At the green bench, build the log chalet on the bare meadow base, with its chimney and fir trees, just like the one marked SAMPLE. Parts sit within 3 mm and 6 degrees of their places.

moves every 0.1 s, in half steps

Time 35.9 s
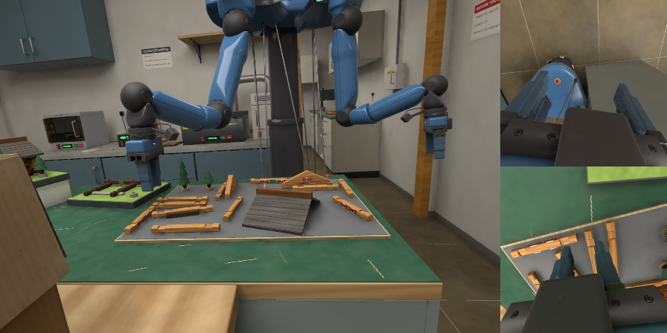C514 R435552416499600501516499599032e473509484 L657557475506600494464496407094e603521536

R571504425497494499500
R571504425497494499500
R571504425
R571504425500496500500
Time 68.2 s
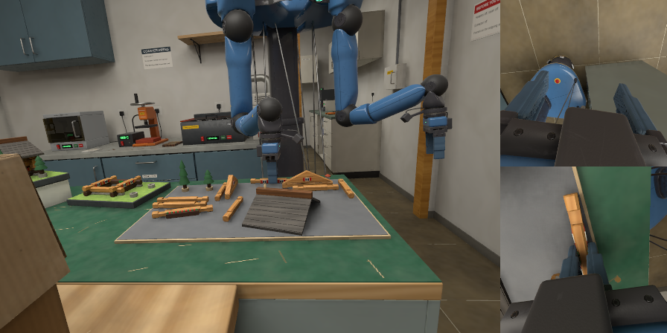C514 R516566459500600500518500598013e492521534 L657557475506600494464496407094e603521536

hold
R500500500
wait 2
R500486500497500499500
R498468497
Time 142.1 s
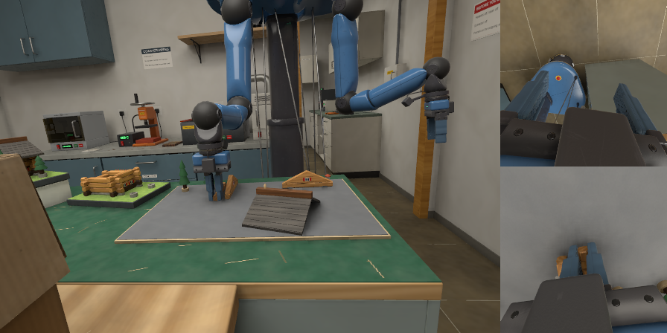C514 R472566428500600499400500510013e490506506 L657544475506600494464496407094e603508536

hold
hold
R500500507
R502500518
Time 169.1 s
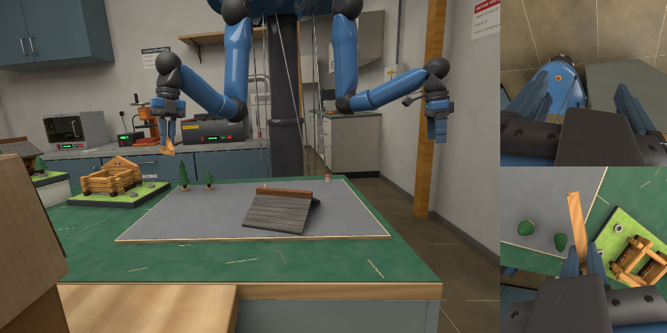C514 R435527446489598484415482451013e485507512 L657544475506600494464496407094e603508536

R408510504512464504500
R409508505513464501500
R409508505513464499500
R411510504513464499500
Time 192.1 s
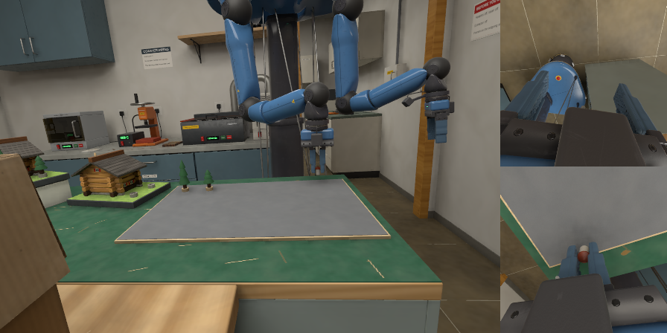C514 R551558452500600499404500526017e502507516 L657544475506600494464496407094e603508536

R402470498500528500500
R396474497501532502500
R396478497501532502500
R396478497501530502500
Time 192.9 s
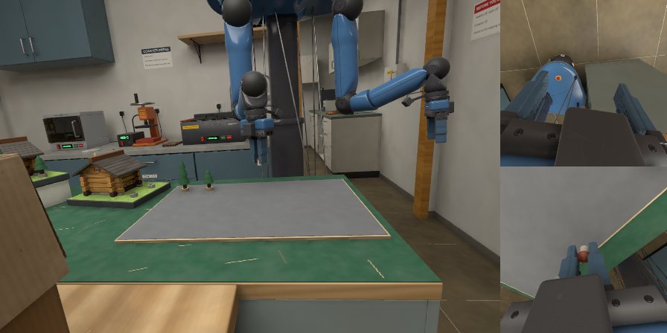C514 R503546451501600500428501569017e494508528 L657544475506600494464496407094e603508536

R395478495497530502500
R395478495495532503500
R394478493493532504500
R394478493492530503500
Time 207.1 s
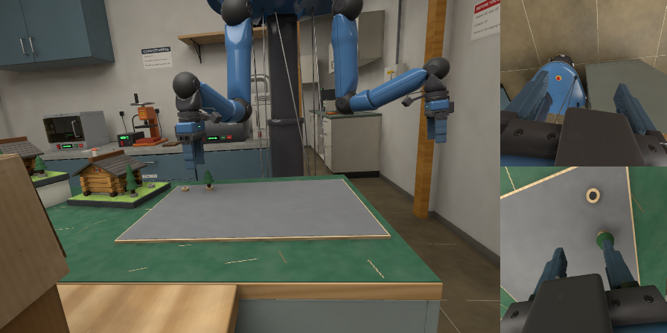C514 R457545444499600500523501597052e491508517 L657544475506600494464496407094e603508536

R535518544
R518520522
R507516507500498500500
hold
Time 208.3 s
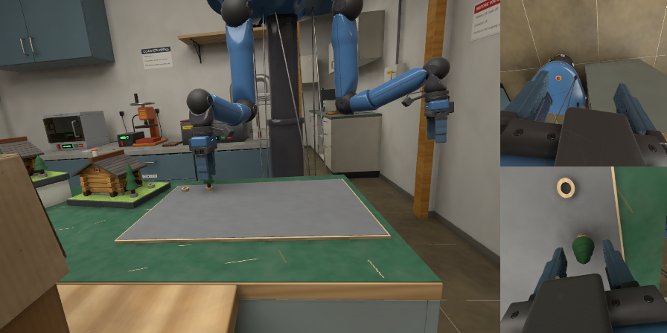C514 R464557452500600500518500598052e495508526 L657544475506600494464496407094e603508536

R500532500500500500485
R500522500
R500512500
hold
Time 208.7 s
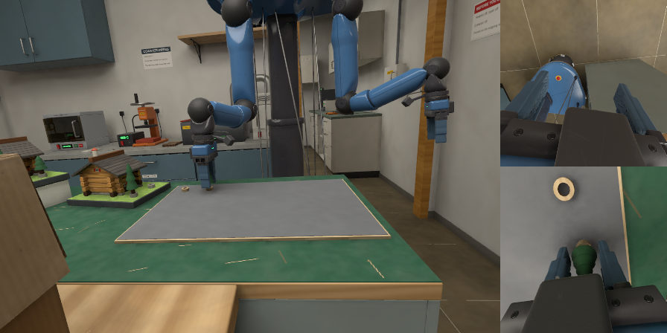C514 R464563452500600500518500598037e495508526 L657544475506600494464496407094e603508536

hold
R500498500500500500463
hold
hold
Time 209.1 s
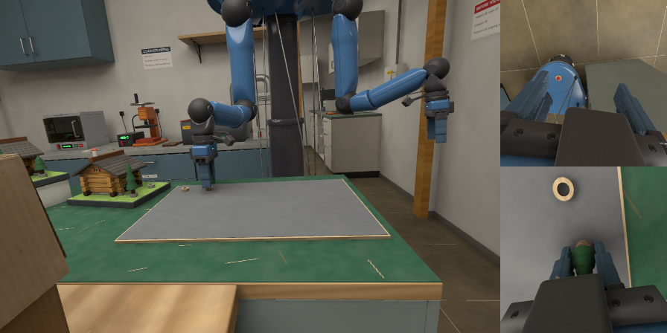C514 R464563452500600500518500598032e495508526 L657544475506600494464496407094e603508536

R500500500
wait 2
R500486500
R496474500
R476470503
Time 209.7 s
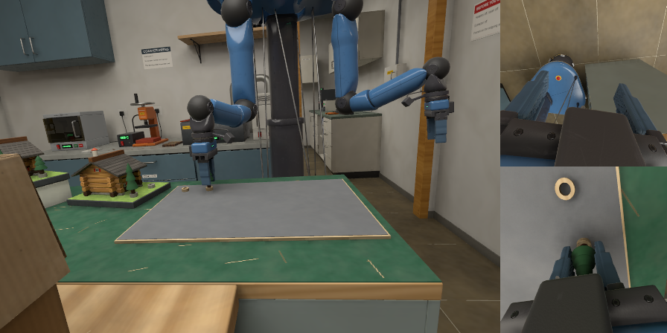C514 R464560452500600500518500598032e495508526 L657544475506600494464496407094e603508536

R452472506
R425482509
R409490512
R400494513
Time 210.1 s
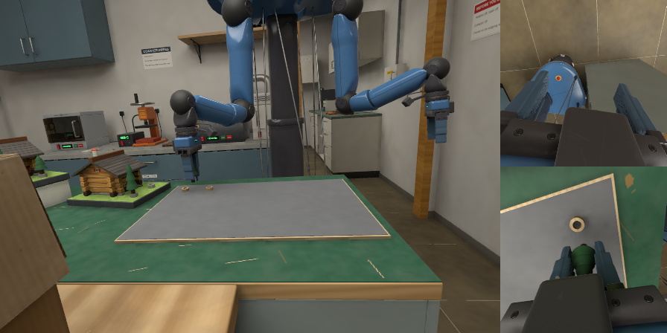C514 R449555454500600500518500598032e492508521 L657544475506600494464496407094e603508536

R398494514
R400494513
R401496512
R415498511
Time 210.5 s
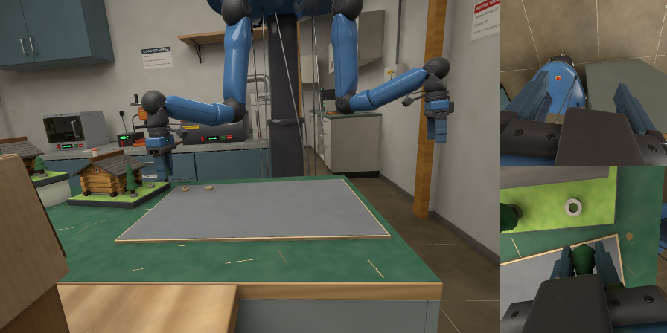C514 R426554457500600500518500598032e483506513 L657544475506600494464496407094e603508536

R433500509
R454502505
R476504503
R489502502
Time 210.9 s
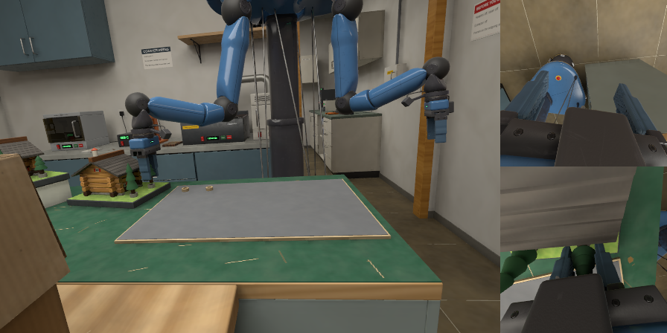C514 R415555459500600500518500598032e477505510 L657544475506600494464496407094e603508536

hold
hold
hold
R502504499
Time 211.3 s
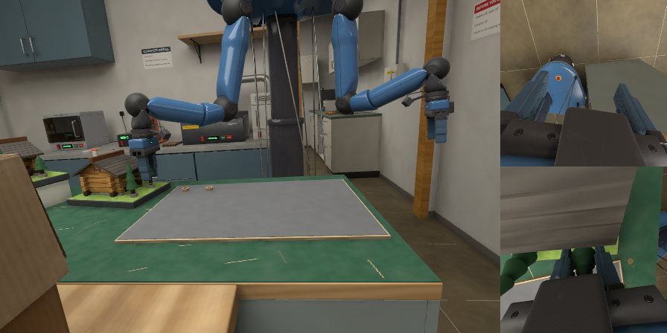C514 R415555459500600500518500598032e477505509 L657544475506600494464496407094e603508536

R502508499
R502510499
R500510500
R500508500
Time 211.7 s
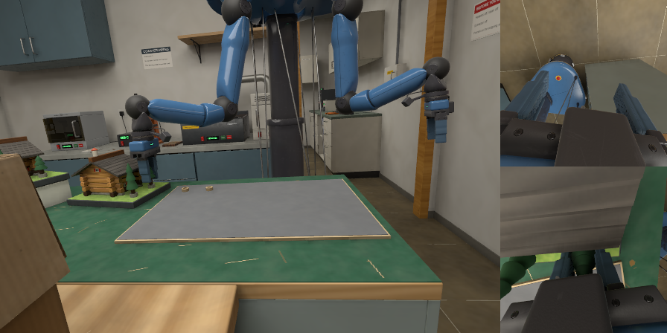C514 R415557459500600500518500598032e477505510 L657544475506600494464496407094e603508536

hold
hold
hold
R500502500
R500506500
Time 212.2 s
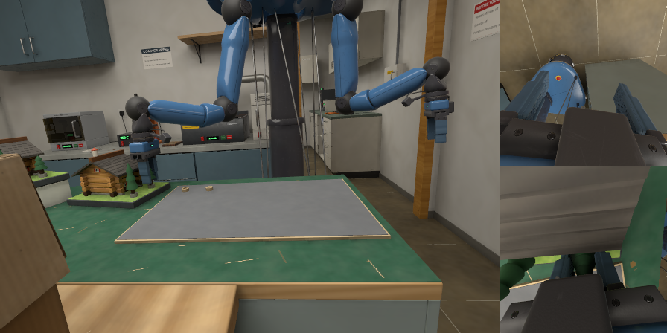C514 R415558459500600500518500598032e477505510 L657544475506600494464496407094e603508536

R501508502
R501508502
hold
R500502500
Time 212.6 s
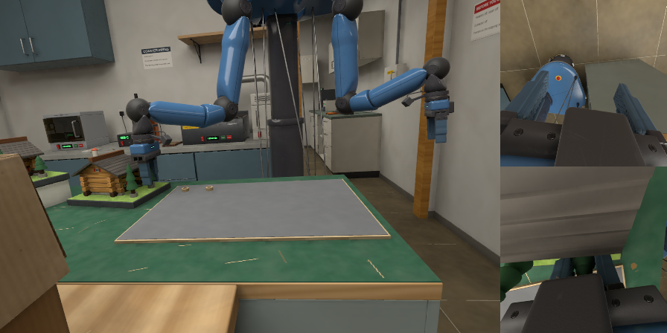C514 R415559459500600500518500598032e477505510 L657544475506600494464496407094e603508536

hold
hold
R500502500500500500514
hold
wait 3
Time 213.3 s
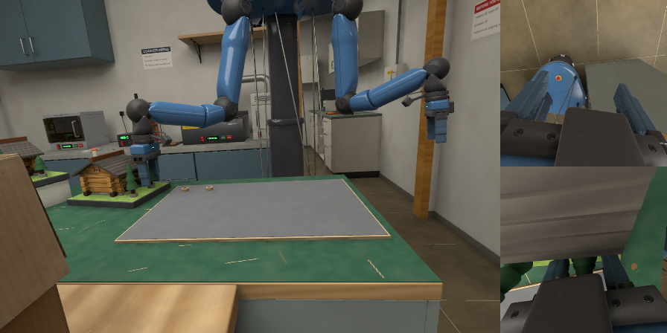C514 R415560459500600500518500598046e477505510 L657544475506600494464496407094e603508536

hold
R500492500
R500480500
R503464501497500502500
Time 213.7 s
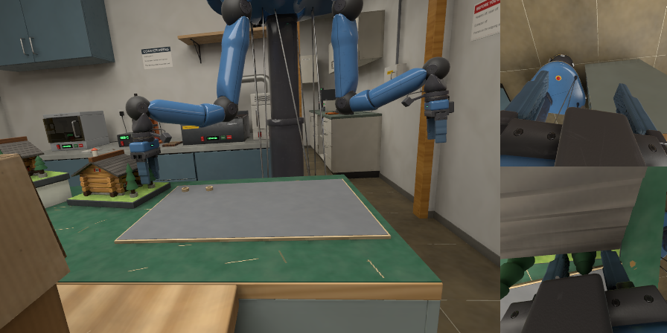C514 R415556459499600500518500598046e477505510 L657544475506600494464496407094e603508536

R510444501494500506500
R518430505490500511500
R525418510485500517500
R530412514484500520500
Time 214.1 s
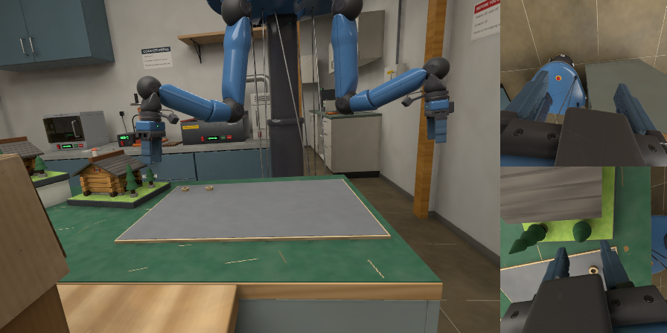C514 R419543460491599492518510598046e483507514 L657544475506600494464496407094e603508536

R528410518486500518500
R528420525488500515500
R531438537
R525476536502500499500
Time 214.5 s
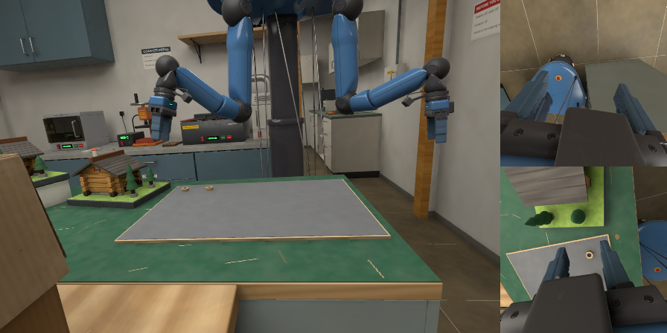C514 R426524467480597484517520597046e490508521 L657544475506600494464496407094e603508536

R515522524508500490500
R507542512510500486500
R503534505508500490500
R500518500
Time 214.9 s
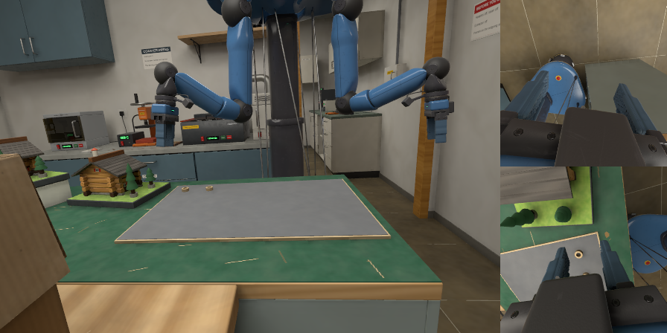C514 R428532469488599489518513598046e491508521 L657544475506600494464496407094e603508536

R500506500502500499500
hold
hold
hold
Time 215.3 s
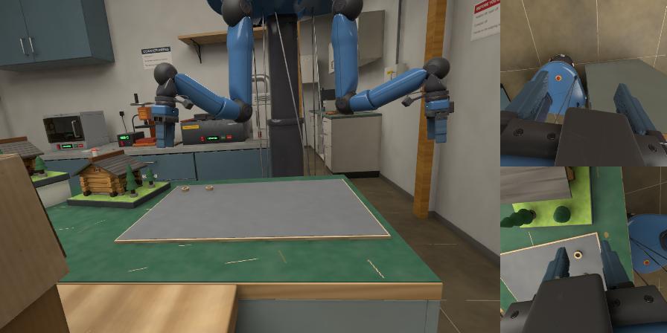C514 R428532469488599490518512598046e491508521 L657544475506600494464496407094e603508536

hold
hold
hold
hold
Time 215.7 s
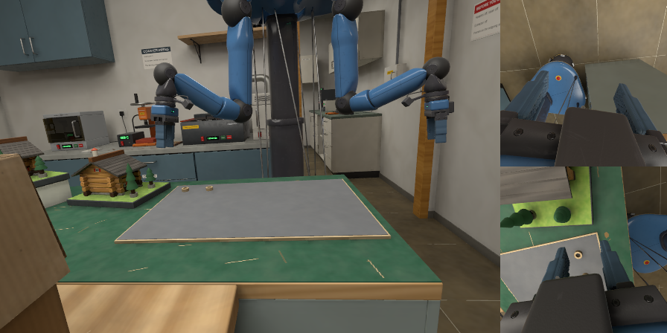C514 R428532469488599490518512598046e491508521 L657544475506600494464496407094e603508536

hold
hold
hold
hold
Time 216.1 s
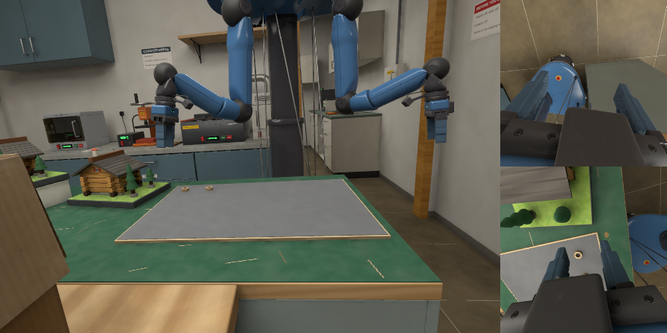C514 R428532469488599490518512598046e491508521 L657544475506600494464496407094e603508536

done
